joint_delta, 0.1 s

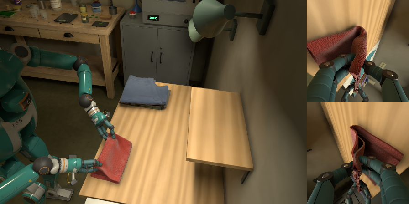R joints 28 38 -32 111 28 -46 -144, 530 -93 878, 71 49 -50, -57 -1 -82, 1, tips 0 -9 143, 12 8 145, -12 10 145. L joints 49 52 -62 111 14 -40 -104, 537 77 878, 72 -47 -51, 58 -1 82, 4, tips 0 11 145, 12 -11 147, -12 -9 146. Torso joints 486. Base. Camera 865 -614 1783, -13 74 -66, 98 20 3

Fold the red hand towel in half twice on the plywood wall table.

R494500499501496504500499t500524485i500481490m500481490 L495501500502495501501496t500487494i500512496m500510496
